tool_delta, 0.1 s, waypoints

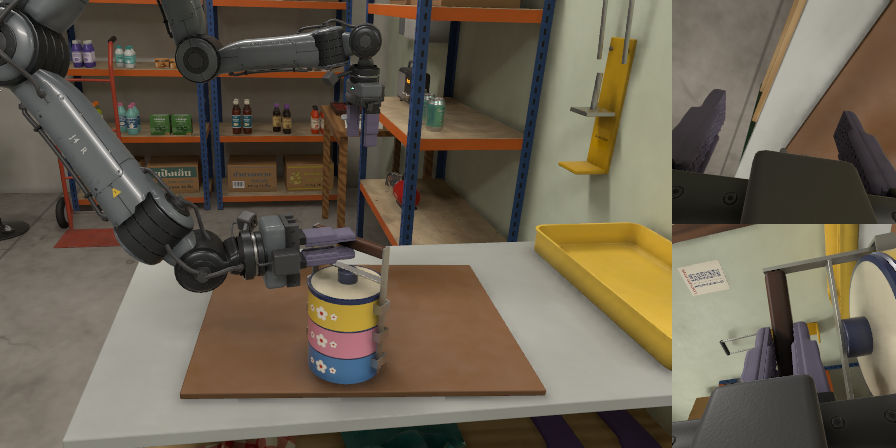R 22 331 751, 96 -3 28, 2 100 2, 18. L 66 286 1263, 0 100 0, 34 0 -94, 94. Base. Camera 560, 1 37 93, 100 -3 0

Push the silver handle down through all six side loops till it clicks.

R500504499497501499483 L500499499 B500500500
